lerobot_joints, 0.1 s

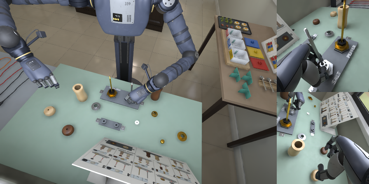R joints 91 80 -95 113 101 -51 -21, 471 -302 192, 0 0 -100, 65 76 0, 29, tips 16 16 107, 16 78 107, 6 43 74, -10 40 66, -21 39 59. L joints 31 37 -47 105 72 -63 0, 438 60 46, -32 -26 -91, -63 77 0, 5, tips 18 -32 106, 18 -59 108, 6 -44 66, -10 -42 59, -21 -41 54. Torso joints 769. Base. Camera 847 41 711, -55 8 -83, 1 100 9
{"right_j1.pos": 91.1, "right_j2.pos": 80.0, "right_j3.pos": -95.4, "right_j4.pos": 113.5, "right_j5.pos": 101.3, "right_j6.pos": -50.9, "right_j7.pos": -21.1, "right_grip.pos": 31, "right_thumb_x.pos": 15.5, "right_thumb_y.pos": 16.2, "right_thumb_z.pos": 106.8, "right_index_x.pos": 16.0, "right_index_y.pos": 77.7, "right_index_z.pos": 107.3, "right_middle_x.pos": 6.3, "right_middle_y.pos": 43.4, "right_middle_z.pos": 74.1, "right_ring_x.pos": -10.0, "right_ring_y.pos": 39.8, "right_ring_z.pos": 66.0, "right_little_x.pos": -21.1, "right_little_y.pos": 38.8, "right_little_z.pos": 59.4, "left_j1.pos": 30.9, "left_j2.pos": 37.4, "left_j3.pos": -46.7, "left_j4.pos": 105.2, "left_j5.pos": 72.3, "left_j6.pos": -62.7, "left_j7.pos": 0.0, "left_grip.pos": 5, "left_thumb_x.pos": 17.8, "left_thumb_y.pos": -32.0, "left_thumb_z.pos": 106.3, "left_index_x.pos": 18.2, "left_index_y.pos": -59.2, "left_index_z.pos": 107.7, "left_middle_x.pos": 6.4, "left_middle_y.pos": -44.2, "left_middle_z.pos": 66.2, "left_ring_x.pos": -9.7, "left_ring_y.pos": -41.7, "left_ring_z.pos": 59.1, "left_little_x.pos": -21.5, "left_little_y.pos": -40.9, "left_little_z.pos": 53.6, "t1.pos": 769.4, "forward.pos": 0.0, "left.pos": 0.0, "turn_left.pos": 0.0}

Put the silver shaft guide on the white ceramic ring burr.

{"right_j1.pos": 91.1, "right_j2.pos": 80.0, "right_j3.pos": -95.4, "right_j4.pos": 113.5, "right_j5.pos": 101.3, "right_j6.pos": -50.9, "right_j7.pos": -21.1, "right_grip.pos": 31, "right_thumb_x.pos": 15.2, "right_thumb_y.pos": 15.5, "right_thumb_z.pos": 106.9, "right_index_x.pos": 16.1, "right_index_y.pos": 78.3, "right_index_z.pos": 107.2, "right_middle_x.pos": 6.3, "right_middle_y.pos": 43.5, "right_middle_z.pos": 74.2, "right_ring_x.pos": -10.0, "right_ring_y.pos": 39.7, "right_ring_z.pos": 66.0, "right_little_x.pos": -20.8, "right_little_y.pos": 38.8, "right_little_z.pos": 59.4, "left_j1.pos": 30.8, "left_j2.pos": 37.4, "left_j3.pos": -46.7, "left_j4.pos": 105.3, "left_j5.pos": 72.1, "left_j6.pos": -62.6, "left_j7.pos": 0.3, "left_grip.pos": 8, "left_thumb_x.pos": 17.8, "left_thumb_y.pos": -29.0, "left_thumb_z.pos": 107.3, "left_index_x.pos": 18.2, "left_index_y.pos": -61.2, "left_index_z.pos": 107.7, "left_middle_x.pos": 6.3, "left_middle_y.pos": -44.2, "left_middle_z.pos": 64.8, "left_ring_x.pos": -9.7, "left_ring_y.pos": -41.7, "left_ring_z.pos": 57.5, "left_little_x.pos": -21.3, "left_little_y.pos": -40.9, "left_little_z.pos": 52.1, "t1.pos": 769.4, "forward.pos": 0.1, "left.pos": 0.0, "turn_left.pos": 0.0}
